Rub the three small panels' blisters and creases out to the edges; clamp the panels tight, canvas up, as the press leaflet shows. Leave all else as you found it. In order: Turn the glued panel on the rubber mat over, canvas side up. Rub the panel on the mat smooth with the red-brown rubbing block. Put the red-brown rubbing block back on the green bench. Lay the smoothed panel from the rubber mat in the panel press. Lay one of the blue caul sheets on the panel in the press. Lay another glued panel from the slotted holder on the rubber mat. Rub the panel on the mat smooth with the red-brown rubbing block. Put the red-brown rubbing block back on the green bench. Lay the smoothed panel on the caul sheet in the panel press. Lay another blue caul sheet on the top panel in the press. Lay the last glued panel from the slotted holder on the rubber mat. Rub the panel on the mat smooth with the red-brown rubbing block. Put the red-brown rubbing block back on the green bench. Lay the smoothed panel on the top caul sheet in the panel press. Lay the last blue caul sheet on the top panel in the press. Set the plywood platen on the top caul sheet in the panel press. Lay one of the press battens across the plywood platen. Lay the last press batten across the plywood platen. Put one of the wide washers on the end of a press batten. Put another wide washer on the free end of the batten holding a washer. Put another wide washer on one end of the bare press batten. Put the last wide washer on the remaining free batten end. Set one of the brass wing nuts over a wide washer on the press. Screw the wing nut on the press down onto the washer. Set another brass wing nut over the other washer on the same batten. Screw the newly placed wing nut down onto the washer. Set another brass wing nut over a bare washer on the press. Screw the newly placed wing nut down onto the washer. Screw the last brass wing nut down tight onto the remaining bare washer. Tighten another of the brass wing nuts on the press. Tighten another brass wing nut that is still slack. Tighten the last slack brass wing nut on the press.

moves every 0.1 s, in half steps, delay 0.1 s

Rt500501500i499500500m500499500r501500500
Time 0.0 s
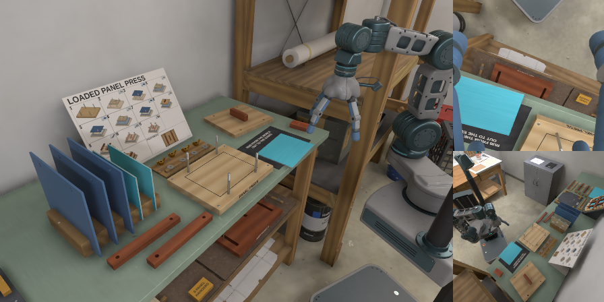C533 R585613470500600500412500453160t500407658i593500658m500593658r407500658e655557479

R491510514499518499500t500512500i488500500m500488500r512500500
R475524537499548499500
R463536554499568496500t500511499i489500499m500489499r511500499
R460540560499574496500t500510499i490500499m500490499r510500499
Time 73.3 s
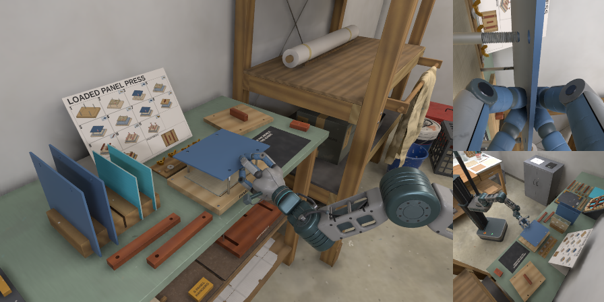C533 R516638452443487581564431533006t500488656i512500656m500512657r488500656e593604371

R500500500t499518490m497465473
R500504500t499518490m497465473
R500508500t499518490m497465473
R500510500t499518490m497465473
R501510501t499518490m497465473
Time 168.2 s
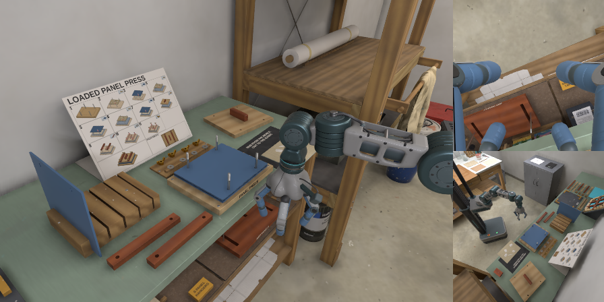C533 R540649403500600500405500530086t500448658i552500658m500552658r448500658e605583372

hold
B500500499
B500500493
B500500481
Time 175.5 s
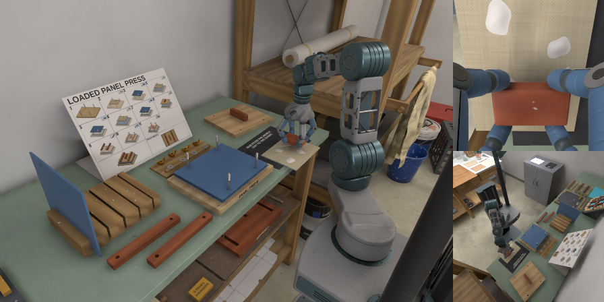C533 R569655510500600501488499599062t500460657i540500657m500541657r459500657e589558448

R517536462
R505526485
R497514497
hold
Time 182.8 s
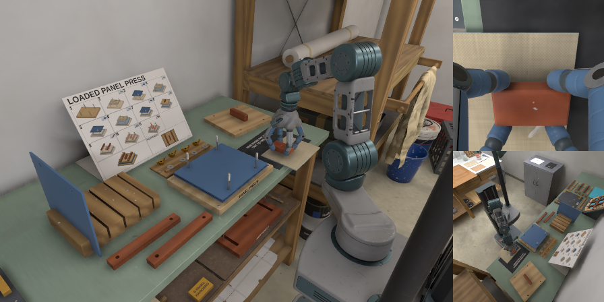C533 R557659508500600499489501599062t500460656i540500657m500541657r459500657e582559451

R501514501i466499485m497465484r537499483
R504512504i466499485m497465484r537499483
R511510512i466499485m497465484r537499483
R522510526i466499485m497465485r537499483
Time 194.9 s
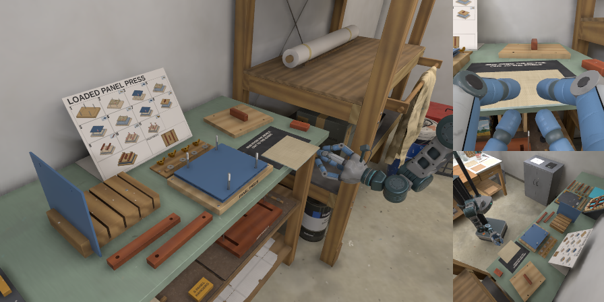C533 R591660489430500572551571549031t500475658i525500657m500525657r475500657e659602434

R501534501500502500500
hold
hold
hold
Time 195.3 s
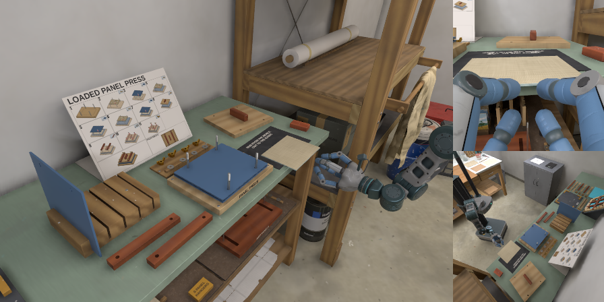C533 R591665489431500572551571549031t500475658i525500657m500525657r475500657e659607435

hold
hold
hold
R501500501
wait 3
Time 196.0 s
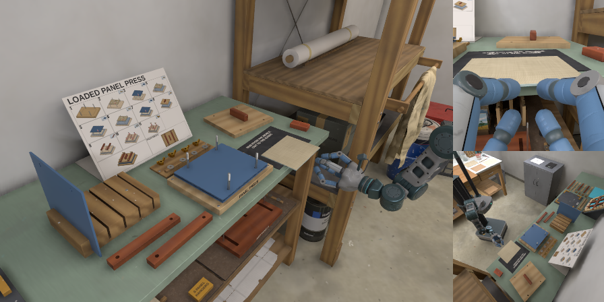C533 R591665489431500572551571549031t500475658i525500657m500525657r475500657e659606435

R481498506
R463498513500498500500
R458500517
R470500523
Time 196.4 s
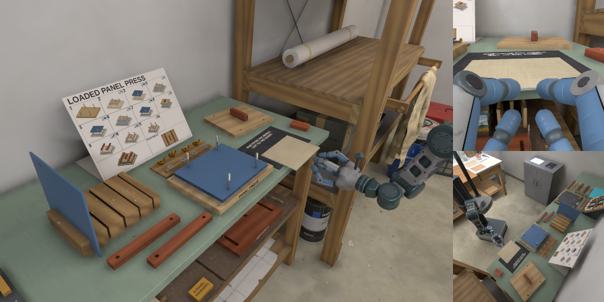C533 R586665491430500571550571550031t500475658i525500657m500525657r475500657e654606435

R476500528
R475500526t500505500i495500500m500495500r505500500
R480500519
R487500512t500506500i495500500r505500500
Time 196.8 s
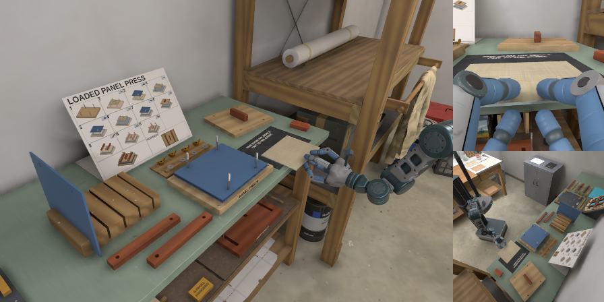C533 R580665496430500571550571550027t500477658i524500657m500523657r477500657e650606435

Rt500506500i495500500m500495500r505500500
R499500501t500506500i495500500m500495500r505500500
Rt500506500i495500500m500495500r505500500
Rt500500499i495500500m500495500r505500500
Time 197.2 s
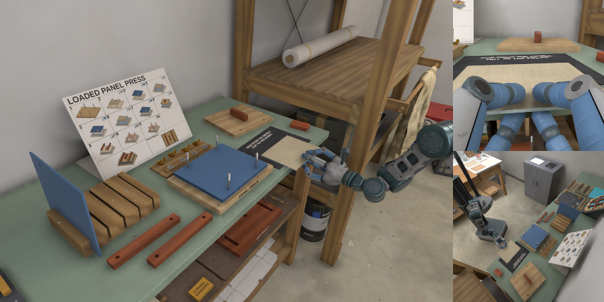C533 R579665497430500572551571550015t500484658i518500657m500517657r482500658e649606434

Ri495500500m500495500r505500500
Ri495500500m500495500r505500500
Ri499500499m500499499r501500499
Rt500509496i486500492m500487492r513500492
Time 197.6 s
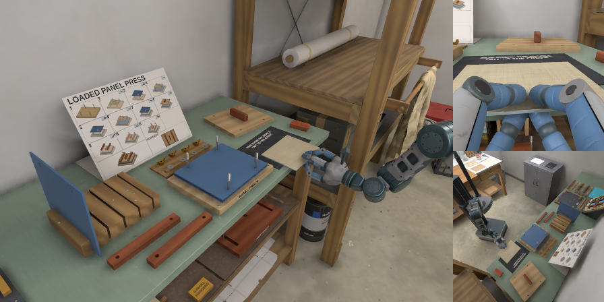C533 R579665498430500572551571549012t500483657i515500659m500514658r486500658e649606434

Rt500518490i473500482m500474482r526500482
Rt500523486i465500474m500466475r534500475
hold
R503488497t500514493i474500483m500475484r525500484
R507466493t500512493i476500484m500477485r523500485
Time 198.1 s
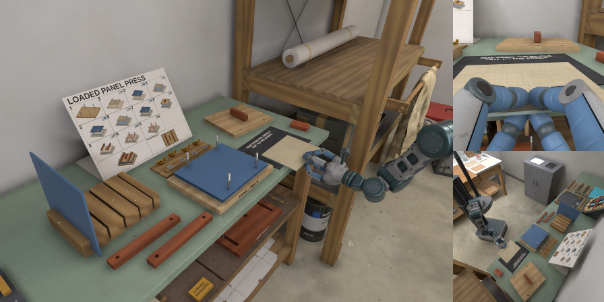C533 R579665498430500572551571549004t500488655i512500656m500511656r489500656e649605434

R500442486
R479428478t500514492i474500483m500475484r524500484
R449424466500500500500t500516491i471500480m500472481r528500481
R422422455t500518489i468500477m500469478r530500478
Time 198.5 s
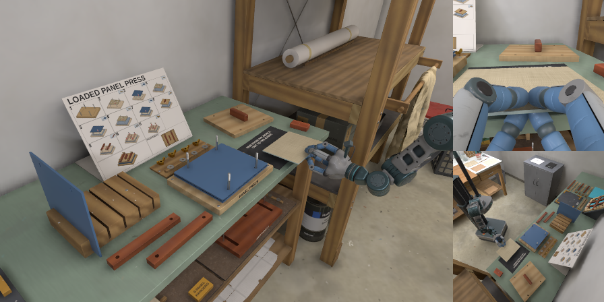C533 R577653494430500572551571549005t500487655i512500657m500511656r489500656e646591427

R408420446499502499500t500519488i467500475m500468476r532500476
R403420443
R399432442
R393452439
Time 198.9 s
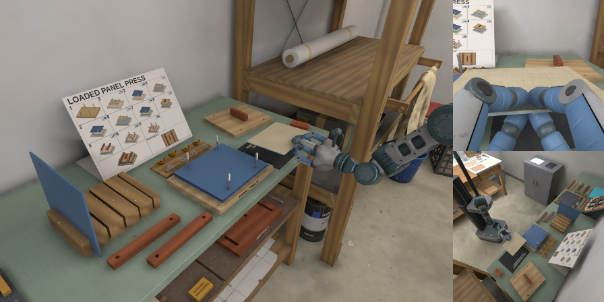C533 R561639484430501571551571549004t500488655i512500656m500511656r489500656e634580409

R386466434499502499500
R382472432500502497500
R382474432
R382480432
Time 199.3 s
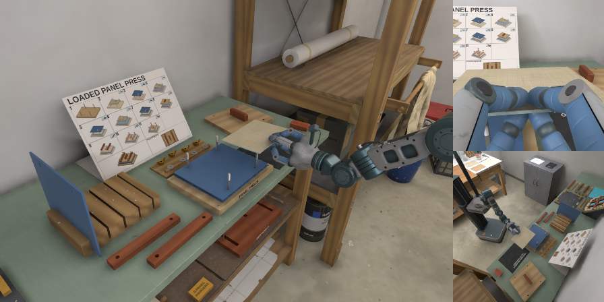C533 R535630469430502571552570549004t500488655i512500656m500511656r489500656e615579384

R389492434
R403512443499502499500
R432520460
R468512481
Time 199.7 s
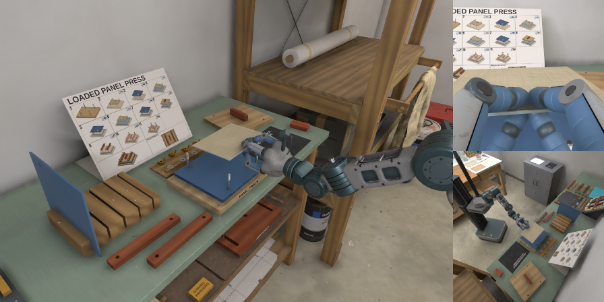C533 R513630457430504572553570548004t500488655i512500656m500511656r489500656e603586373

hold
R501500501
hold
Ri467501475r532501476
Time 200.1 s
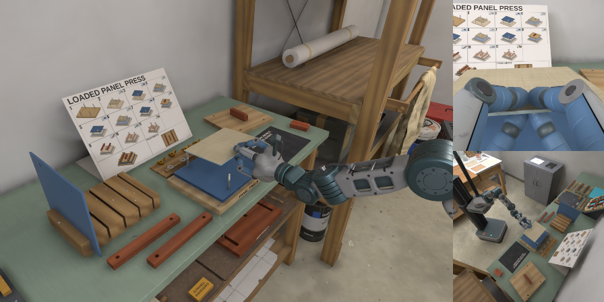C533 R511631455431504572553570548004t500488655i512500656m500511656r489500656e602587372

R500498500501500501500i467501475r532501476
R500510500499500499500i467501475r532501476
R500528500492500491500i467501475r531501476
R500538500489500485500i467502475r531502476
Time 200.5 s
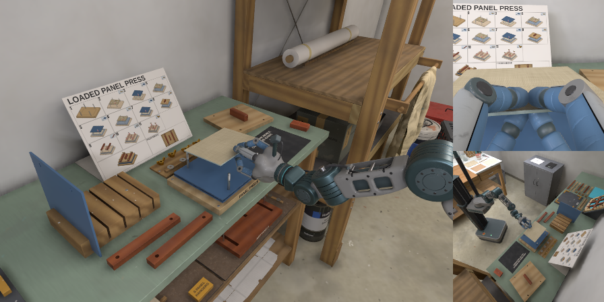C533 R511633455431505572554570547004t500488655i512500656m500511656r489500656e602588372

R500536500486500483500i467502475r531502476
R499534499485498481500t500510495i482501490m500483490r517501490
R499530499484498482500t500500501i499500500m500500501r500500501
R500524500486500485500t500498500i502500500m500502500r498500500
